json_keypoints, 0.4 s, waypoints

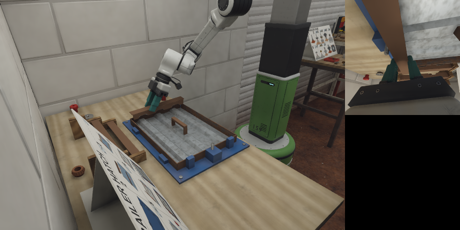R 712 -86 71, 50 -7 -87, 0 100 -7, 30. Base. Camera 1095 696 493, -47 -74 -48, -83 55 -4
{"arm": {"points": [652.8, -77.7, 175.2, 712.4, -110.4, 73.3, 712.5, -60.8, 69.6]}, "base": [0.0, 0.0, 0.000]}

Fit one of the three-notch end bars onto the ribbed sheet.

{"arm": {"points": [653.3, -78.8, 164.6, 713.4, -95.9, 61.7, 713.5, -76.0, 60.3]}, "base": [0.2, 0.0, 0.000]}
